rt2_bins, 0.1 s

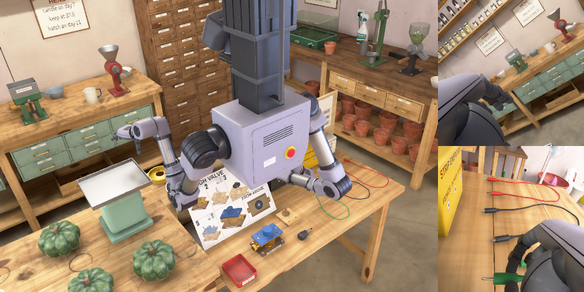R 211 -428 824, 32 -6 -94, -42 -90 -9, 0, tips 14 34 108, 22 55 109, 5 45 63, -12 43 56, -28 40 51. L 518 314 1221, 35 7 -93, -91 -22 -36, 96, tips 15 12 123, 26 -105 124, 5 -106 125, -16 -106 122, -40 -102 103. Base. Camera -861 670 2066, 72 -42 -55, -54 -84 -8

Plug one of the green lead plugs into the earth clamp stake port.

0 139 122 128 129 130 126 254 128 130 127 128 127 127 128 128 128 128 128 128 128 128 128 128 128 128 128 128 128 0 128 128 128 128 128 128 128 128 128 128 128 128 128 128 128 128 128 128
